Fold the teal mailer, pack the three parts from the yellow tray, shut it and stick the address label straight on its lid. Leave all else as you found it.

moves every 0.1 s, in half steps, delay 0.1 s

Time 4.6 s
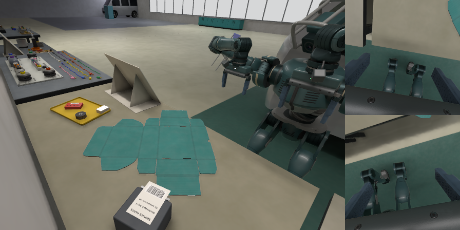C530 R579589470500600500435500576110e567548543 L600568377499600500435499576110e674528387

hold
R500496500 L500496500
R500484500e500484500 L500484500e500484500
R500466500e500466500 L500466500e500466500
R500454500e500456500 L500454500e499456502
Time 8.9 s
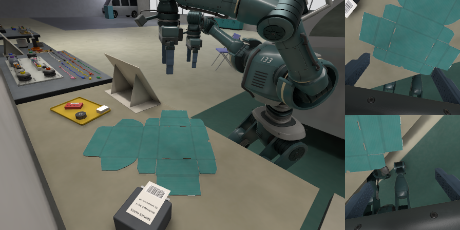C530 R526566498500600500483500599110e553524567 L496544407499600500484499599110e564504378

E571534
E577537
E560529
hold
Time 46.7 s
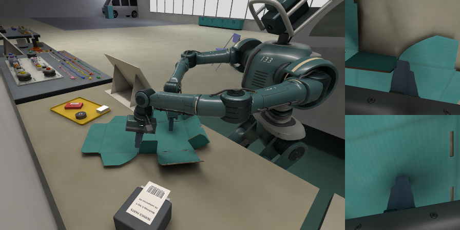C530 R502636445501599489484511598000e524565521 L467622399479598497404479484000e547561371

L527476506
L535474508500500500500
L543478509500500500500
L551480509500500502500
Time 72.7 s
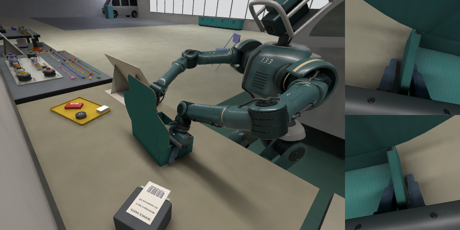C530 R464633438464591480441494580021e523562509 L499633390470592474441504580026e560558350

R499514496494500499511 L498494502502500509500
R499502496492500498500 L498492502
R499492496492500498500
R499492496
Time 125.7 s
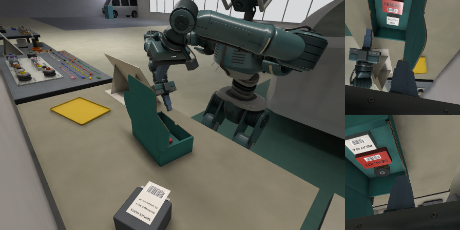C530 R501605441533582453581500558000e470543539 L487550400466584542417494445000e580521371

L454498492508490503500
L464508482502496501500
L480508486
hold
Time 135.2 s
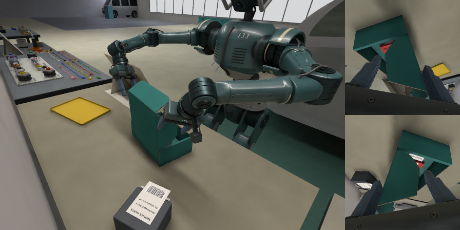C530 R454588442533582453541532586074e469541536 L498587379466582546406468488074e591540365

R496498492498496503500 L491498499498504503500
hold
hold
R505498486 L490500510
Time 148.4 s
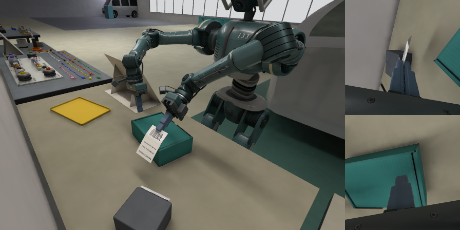C530 R467604434514597480444524579000e470538519 L490592386446557438538582543000e566518380

L498500599497516505500
L499498598497516505500
L499496595497516505500
L498498585496514502500
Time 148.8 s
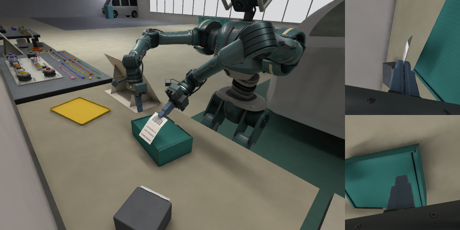C530 R467604434514597480444524579000e470538519 L489592408437553444539585536000e558519388

L499500573496512502500e470510535
L500500559499510502500e477510528
L499500543499508502500e484506518
L498498523
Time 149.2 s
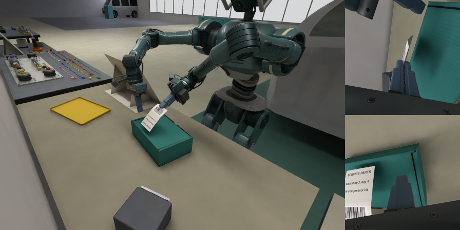C530 R467604434514597480444524579000e470539519 L489592425431551449541586530000e551520396

L500500507
hold
hold
L502514501502502501500
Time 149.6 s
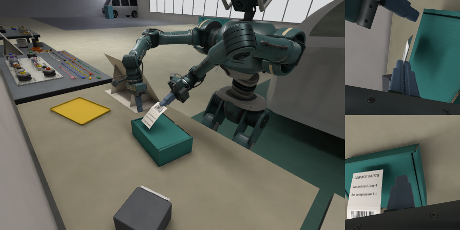C530 R467604434514597480444525579000e470538519 L489592428430550450541587529000e549521398

L500530503
L504538505
L508534506
L511532508
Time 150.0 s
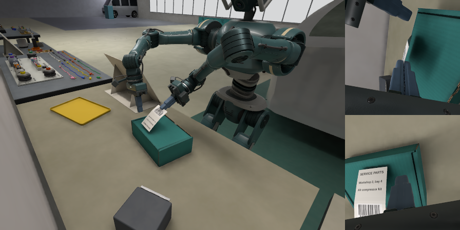C530 R467604434514597480444525579000e470538519 L490597429429550451541587529000e548524399

R502500497 L515530510
R516506477 L515532510
R534512456 L514532508
R550516440 L511534508
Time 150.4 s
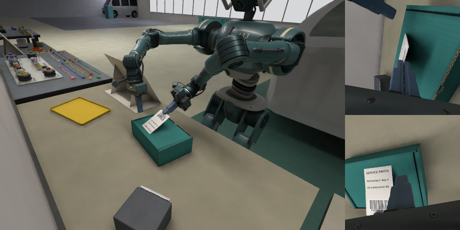C530 R468604432515597480444525579000e471539517 L493604431429550450541587529000e546529401

R555520434500500503500 L510534507
R547530445 L507532505
R532538462 L505526503
R516540482 L503514502
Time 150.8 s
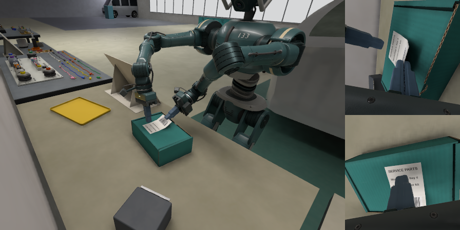C530 R479609419514597481444524579000e475541504 L495611432429550450541587529000e545535403

R505532496 L502504501
R500518503
R499506502
hold
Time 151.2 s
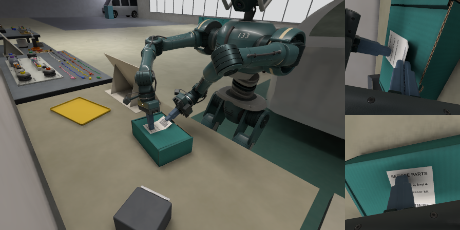C530 R482615417514597480444524579000e476545501 L495613432429549450540587529000e544536404

hold
L502500501501500498512e502506497
R500506500 L503496502501500498515
L518490513
L539484528501500498511
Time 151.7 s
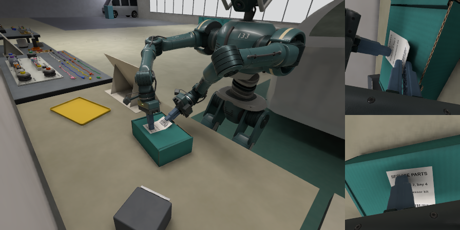C530 R482615417514597480444524579000e476545501 L495613432429549450540587529009e545537403

R496508499 L557482544
L559482542
L554484538e491514523
L545488530e493514517
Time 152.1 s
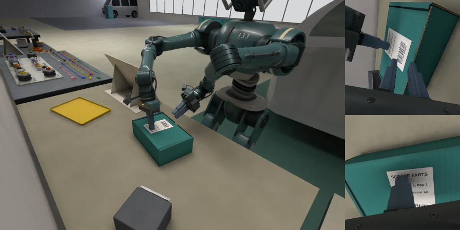C530 R482615417514597480444524579000e476545501 L506609440429550451541587529020e543536407

L524494517e496510509
hold
L498500499
hold
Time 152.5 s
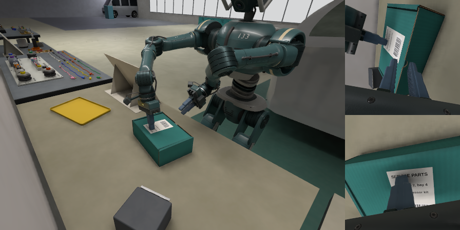C530 R482615417514597480444524579000e476545501 L512607444429550450541587529020e542539409

hold
hold
hold
L497502498
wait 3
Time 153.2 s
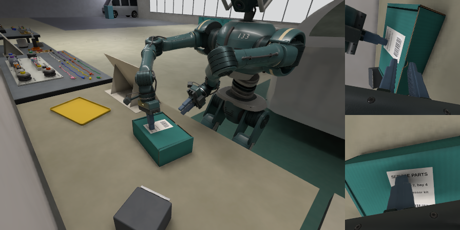C530 R482615417514597480444524579000e476545501 L512607444429550450541587529020e542538409

R499490502
R504476505
R529480521
R552498534e488486531
R537518527e493498520
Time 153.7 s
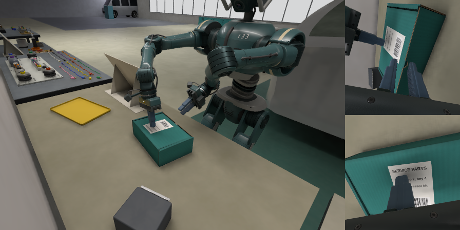C530 R485612419514597480444524579000e475543504 L511607444429550450541587529020e542538409

R511526508e499508504
R503506502e500504500
R508476503e497488508
R532480520498500499500e493486517
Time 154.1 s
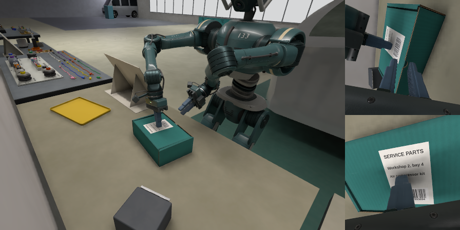C530 R489615423513597481444524580000e474543506 L511607444429550450541587529020e542538409

R553498536e490490527
R537520527
R513530509
R502522501
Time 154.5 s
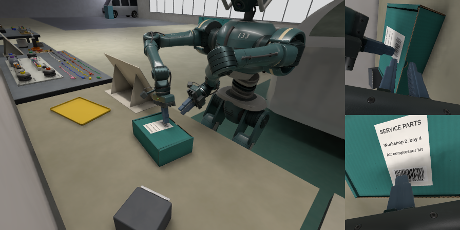C530 R497614428514597480444524579000e472542510 L512607444429550450541587529020e542538409

hold
hold
R500482500501500498510 L505482493500500500516
R495456507500500500524e499494502 L508462489500500500530e504458491
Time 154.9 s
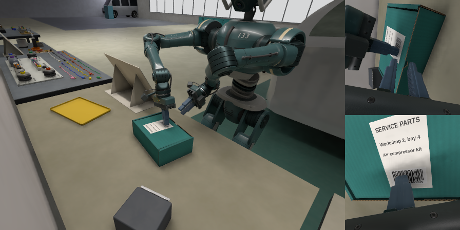C530 R497616428514597480444524579000e473543510 L512607444429550450541587529020e542538409

R483442530500500500500e488466538 L509450484e505440496
R470446559500500500527 L509452487e506434499
R458456576 L508460489e508446496
R455466583501500498520 L505468489e508458499
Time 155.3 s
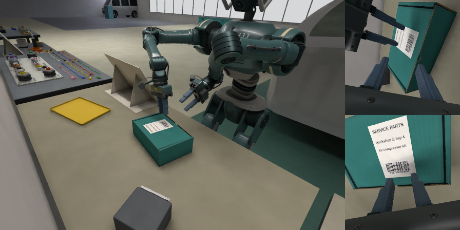C530 R493604437513597480444524579034e470536518 L514597441429550451541587529050e543527408

R456472586 L502482494e504472501
R457474585
R461476575500500500500
R466480564
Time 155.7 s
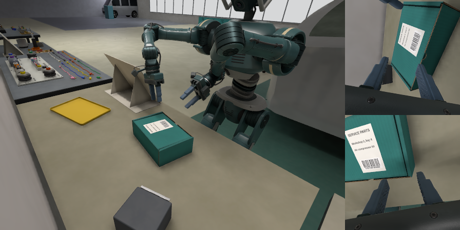C530 R483598455514597480444524579050e469533539 L514593440429550451541587529050e544521407

R474484550
R480488538
R489492519
R497498505
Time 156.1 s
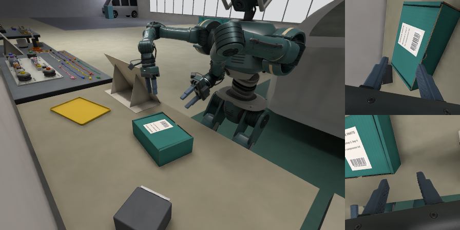C530 R477594466514597480444524580050e472532551 L514593440429550450541587529050e544521408

hold
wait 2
L502500501
R500500500
L502500501
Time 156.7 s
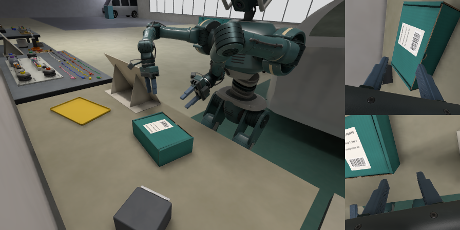C530 R477594466514597480444524580050e472532552 L514593440429550450541587529050e544521408

hold
hold
hold
hold
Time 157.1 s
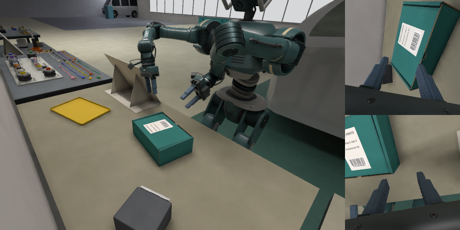C530 R477594466514597480444524580050e472532552 L515593440429550450541587529050e544521408

hold
hold
hold
hold
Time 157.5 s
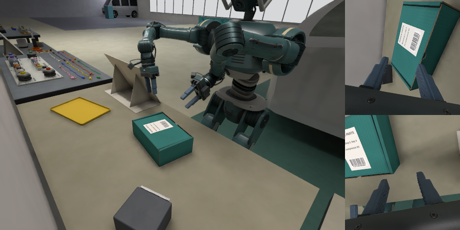C530 R477594466514597480444524580050e472532552 L515593440429550450541587529050e544521408

done
